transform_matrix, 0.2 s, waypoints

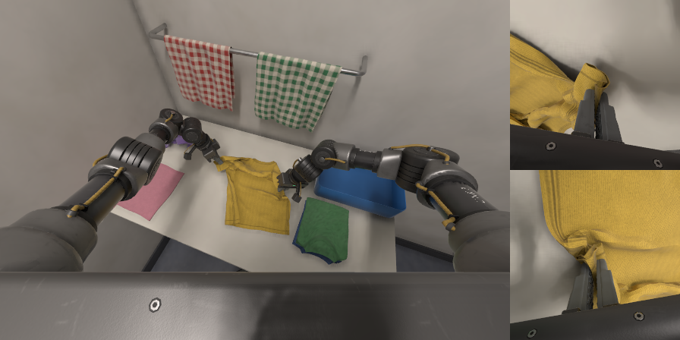R 508 -115 39, 12 32 -94, -14 94 31, 6. L 638 161 68, 1 -35 -94, 92 37 -13, 4. Base. Head 0 56. Camera 121 0 759, 56 0 -83, 0 -100 0
right matrix: -0.983 -0.136 0.124 0.508 -0.089 0.942 0.324 -0.115 -0.161 0.307 -0.938 0.039; gripper: 0.006
left matrix: -0.390 0.921 0.014 0.638 0.860 0.370 -0.353 0.161 -0.330 -0.125 -0.936 0.068; gripper: 0.004
base: 0.000 0.000 0.000
head: 0.001 0.977

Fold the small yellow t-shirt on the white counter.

right matrix: -0.992 -0.067 0.109 0.508 -0.033 0.956 0.292 -0.101 -0.124 0.286 -0.950 0.039
left matrix: -0.331 0.944 0.008 0.645 0.876 0.311 -0.370 0.185 -0.351 -0.115 -0.929 0.056; gripper: 0.003
